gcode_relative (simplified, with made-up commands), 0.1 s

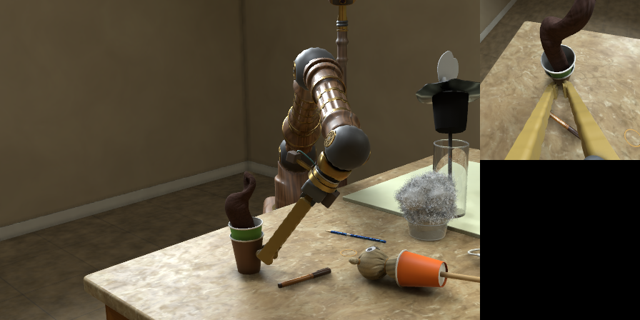R 1077 -84 59, -19 -55 -82, -94 33 0, 13. Camera 2512 -34 669, -96 -7 -26, -7 100 -4

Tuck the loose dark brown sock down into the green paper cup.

G91 G1 X-0.2 Y-0.5 Z-0.3
